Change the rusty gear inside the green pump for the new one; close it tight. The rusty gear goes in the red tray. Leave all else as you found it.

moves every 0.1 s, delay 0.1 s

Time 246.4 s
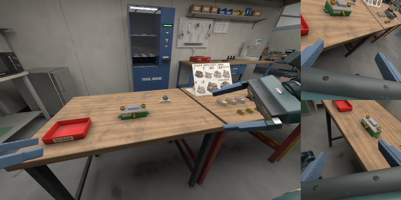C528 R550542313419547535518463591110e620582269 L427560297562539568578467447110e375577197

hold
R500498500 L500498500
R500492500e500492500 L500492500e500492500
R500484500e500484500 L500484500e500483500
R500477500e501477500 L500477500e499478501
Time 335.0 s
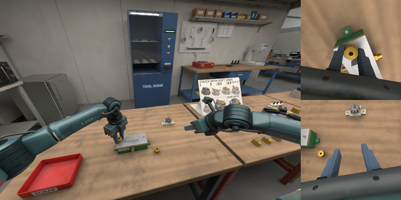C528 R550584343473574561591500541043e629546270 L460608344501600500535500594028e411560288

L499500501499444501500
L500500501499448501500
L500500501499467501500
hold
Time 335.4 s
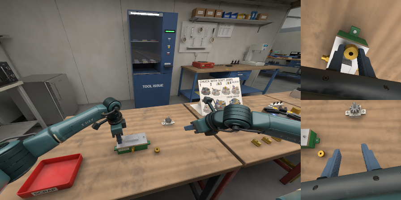C528 R550584343473574561591500541043e629546270 L460608344500600501456499590028e411563287

L500500500499498500500
hold
L500500500499501500510
L500500500499503500508
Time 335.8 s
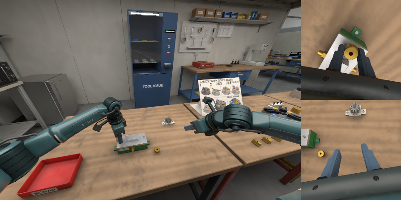C528 R550584343473574561591500541043e629546270 L460608344500600501446500584028e412563287

L500500500499509500500
L500500500500527500500
L500500500500544500500
L499500500500553499500
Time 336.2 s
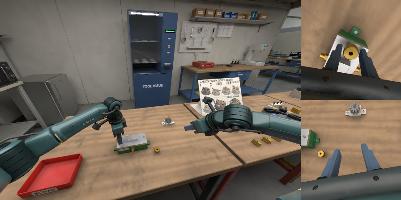C528 R550584343473574561591500541043e629546270 L460608344500600500464500593036e412562287

L500500500500555499500
L500500500501554500500
L500500500501554500500
L499499500500555499500
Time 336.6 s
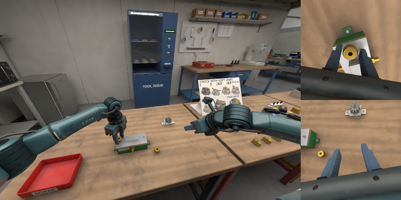C528 R550584343473574561591500541043e629546270 L460608344500600500542500591036e411560288

L499500500500555499500
L500500500500555499500
L501500500500555500500
L500500501501554500500
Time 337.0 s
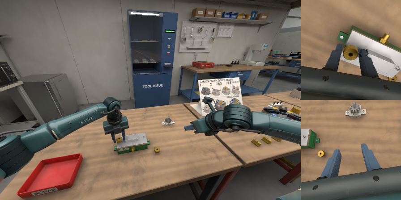C528 R550584343473574561591500541043e629546270 L460608344500600500595500532036e410558288

L500500500501554499500
L500500500500555499500
L500500500500555500500
L500500500500555500500
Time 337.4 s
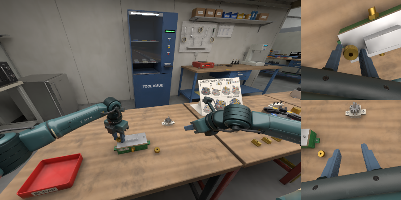C528 R550584343473574561591500541043e629546270 L460608344500600500588500453036e410556288

L500500500500555499500
L500500500500554499500
L500500500500554499500
L500500500501555499500
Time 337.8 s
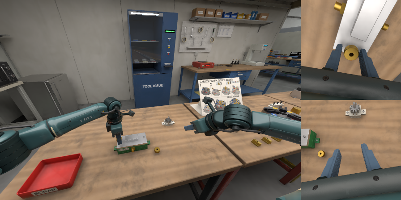C528 R550584343473574561591500541043e629546270 L460608344500600500526500403036e410554288

L500500500501555500500
L500500500500555500500
L500499500500555500500
L500500500500554499500
